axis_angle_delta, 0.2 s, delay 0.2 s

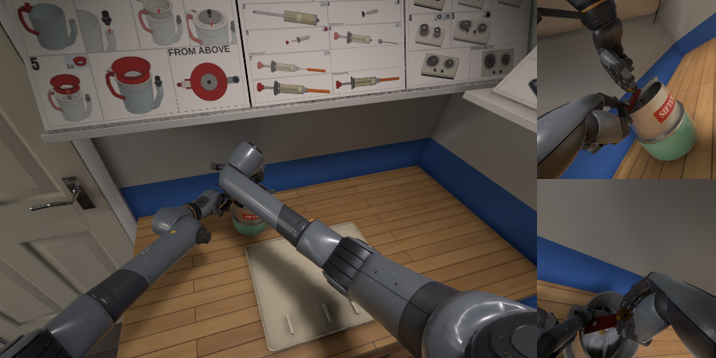R 742 -174 176, 0 3 -100, 87 -49 -1, 17, tips 16 31 123, 25 65 124, 6 63 124, -14 43 56. L 721 -71 119, 32 -33 -89, -62 64 -46, 0, tips 35 -77 94, 30 -110 121, 6 -40 65, -13 -37 60. Base. Camera 145 -27 744, 71 -25 -66, -33 -94 0

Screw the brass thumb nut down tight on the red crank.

right position: 0.3 0.0 -0.4; rotation: -0.03 0.02 -1.00 26.3; gripper: 2.1; thumb: 0.0 -0.3 0.0; index: 0.0 0.3 0.0; middle: 0.0 0.3 0.0; ring: 0.0 0.0 0.0
left position: 0.0 0.2 -0.9; rotation: 0.78 0.62 -0.02 1.7; thumb: 0.0 0.0 0.0; index: -0.1 1.4 0.4; middle: 0.0 0.0 0.0; ring: 0.0 0.0 0.0
base: 0.0 0.0 0.0
